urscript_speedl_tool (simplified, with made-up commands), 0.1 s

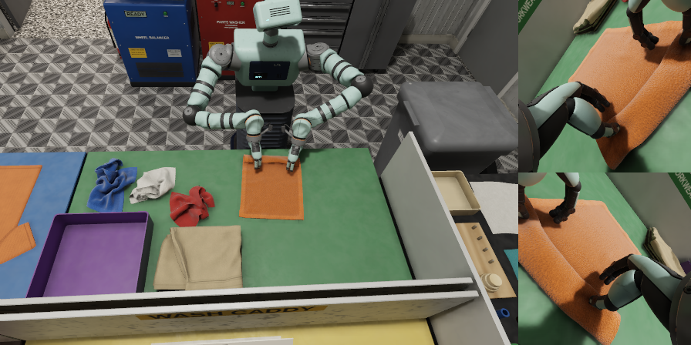R 46 1125 856, 1 99 10, 10 10 -99, 33, tips 13 17 104, 17 62 105, 3 62 105. L 196 1126 849, 0 99 10, 21 -10 97, 33, tips 13 -17 104, 18 -62 105, 3 -62 105. Base. Camera 1953, 4 81 58, 100 -5 0

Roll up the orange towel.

right: speedl(in_tool([0.000, 0.000, 0.000, 0.00, 0.00, 0.00]), a=5)
right: rq_move(150)
right: set_thumb([0.000, 0.000, 0.000])
right: set_index([0.000, 0.000, 0.000])
right: set_middle([0.000, 0.000, 0.000])
left: speedl(in_tool([-0.005, 0.010, -0.092, 0.00, 0.00, 0.00]), a=5)
left: rq_move(150)
left: set_thumb([0.000, 0.000, 0.000])
left: set_index([0.000, 0.000, 0.000])
left: set_middle([0.000, 0.000, 0.000])
set_base([0.000, 0.000, 0.00])
